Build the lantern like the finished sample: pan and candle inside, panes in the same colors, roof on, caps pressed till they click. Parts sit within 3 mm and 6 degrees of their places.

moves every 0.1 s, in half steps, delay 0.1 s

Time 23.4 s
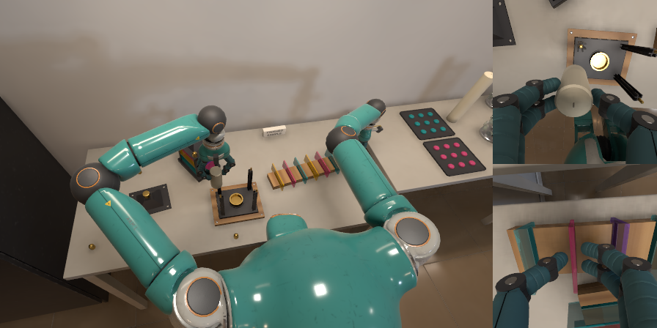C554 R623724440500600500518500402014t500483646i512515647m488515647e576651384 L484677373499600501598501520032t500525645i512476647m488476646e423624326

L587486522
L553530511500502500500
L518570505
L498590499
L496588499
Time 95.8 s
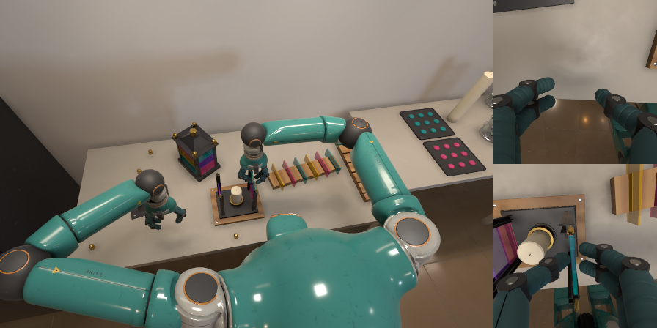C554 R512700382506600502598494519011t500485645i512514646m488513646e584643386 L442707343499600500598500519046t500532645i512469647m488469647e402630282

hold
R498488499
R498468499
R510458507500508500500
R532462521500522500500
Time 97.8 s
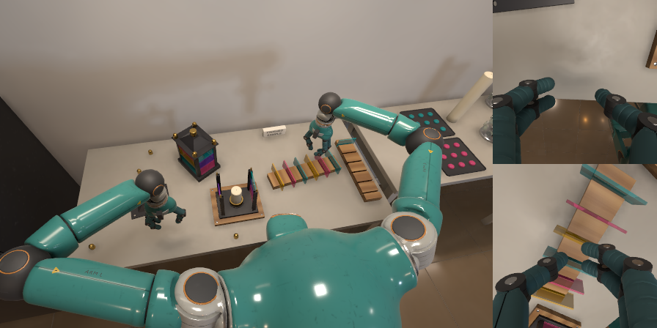C554 R576705423503600499573498432015t500483646i512515647m488515646e632643378 L442707343500600500598500519046t500532645i512469647m488469647e402630282

R585520556502534501500
R585522556502534501500
R587520558502534501500
R587520558502534501500
R585520556503534499500
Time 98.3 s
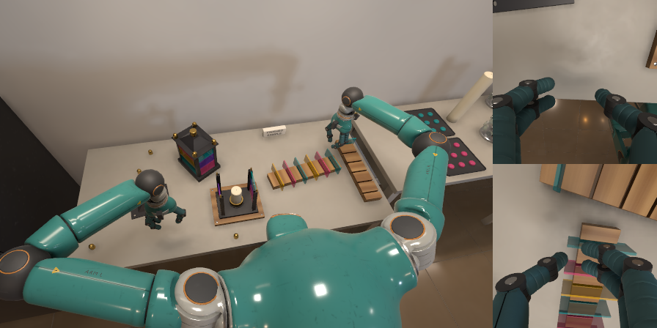C554 R599711439501600499548499412015t500483646i512515647m488515646e637645375 L442707343500600500598500519046t500532645i512469647m488469647e402630282

R582520554501532498500
R580520553500530500500
R568516545502526501500
R552512534503520499500
R531506523503514499500
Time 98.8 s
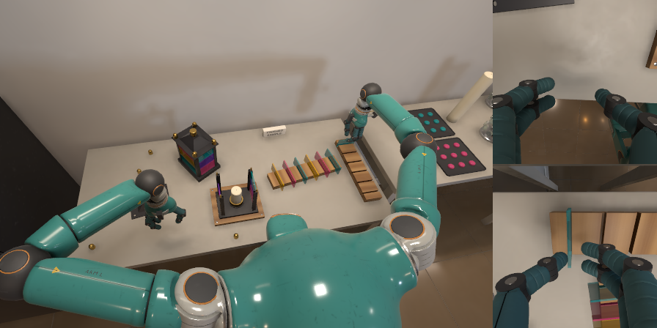C554 R620715452499600499522500403015t500483646i512515647m488515646e631649378 L442707343499600500598501519046t500532645i512469647m488469647e402630282

hold
hold
R500500500
hold
hold
R500518500
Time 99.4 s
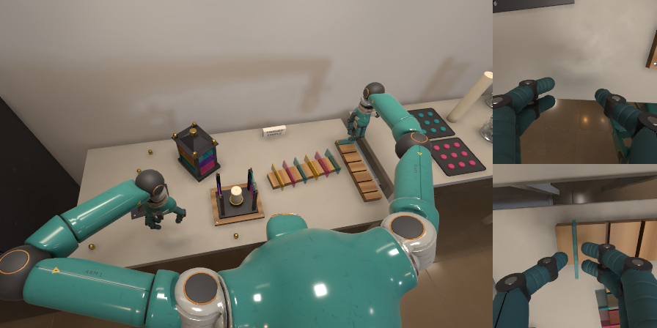C554 R622716454500600500518500402015t500483646i512515647m488515646e629650379 L442707343499600500598501519046t500532645i512469647m488469647e402630282

R501534498498500499500
R501540498
R500534500
R500520500
hold
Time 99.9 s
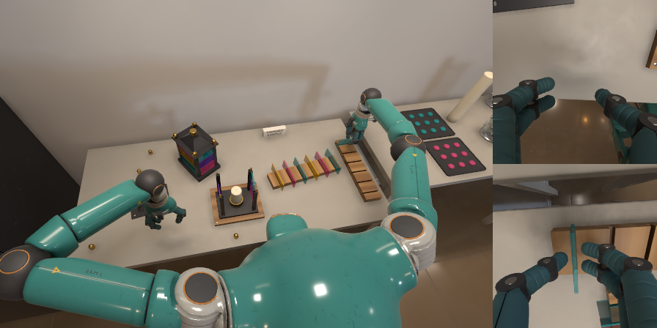C554 R623723454500600499518499402015t500483646i512515647m488515646e626654380 L442707343500600500598500519046t500532645i512469647m488469647e402630282

hold
hold
Rt500504500i500496500m500496500
Rt500505500i500495500m500495500
R498498499500498500500t500505500i500495500
Rt500505500i500495500m500495500
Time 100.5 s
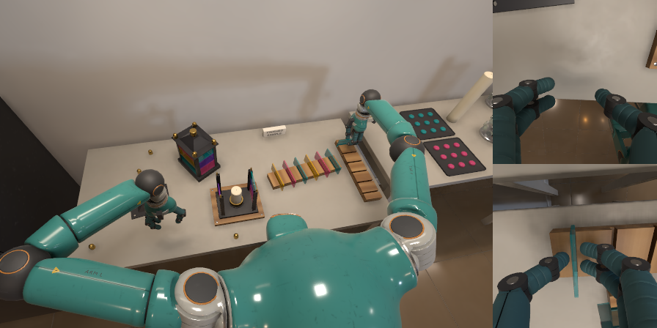C554 R623724454500600500518500402009t500486646i512513647m488512647e626654380 L442707343499600500598500519046t500532645i512469647m488469647e402630282

Rt500505500i500495500m500495500
R500496500t500505500i500495500m500495500
R500478500t500505497i500496498m500496498
R498456499502498501500t500516491i500488494m500488494
R491432496503488499500t500526484i500480489m500480489
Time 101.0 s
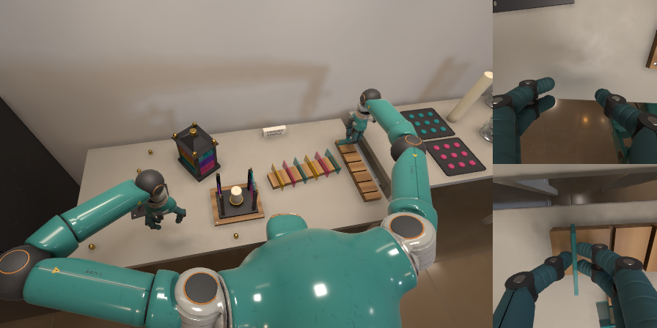C554 R622722453500600499519499402001t500490646i512509647m488509647e627653380 L442707343500600500598500519046t500532645i512469647m488469647e402630282

R477420487501478498500t500528482i500478488m500478488
R448436470501474498500
R422460455501472498500
R408474446500472500500m500478488
R407474445500474500500
